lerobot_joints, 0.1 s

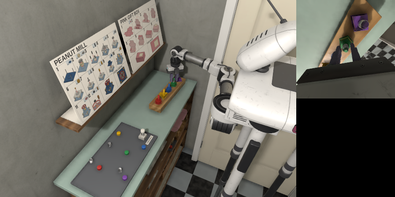R joints 86 93 -88 75 -88 93 -142, 647 -457 91, 0 0 -100, -75 -66 0, 29. Torso joints 615. Base. Camera 233 817 1015, 34 -69 -64, -90 -44 1
{"j1.pos": 85.8, "j2.pos": 93.1, "j3.pos": -87.9, "j4.pos": 75.0, "j5.pos": -87.6, "j6.pos": 93.0, "j7.pos": -142.2, "grip.pos": 27, "t1.pos": 614.5, "forward.pos": 0.0, "left.pos": 0.0, "turn_left.pos": 0.0}

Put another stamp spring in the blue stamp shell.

{"j1.pos": 85.8, "j2.pos": 94.1, "j3.pos": -87.2, "j4.pos": 74.7, "j5.pos": -86.8, "j6.pos": 94.0, "j7.pos": -142.3, "grip.pos": 27, "t1.pos": 614.6, "forward.pos": 0.0, "left.pos": -0.1, "turn_left.pos": 0.0}
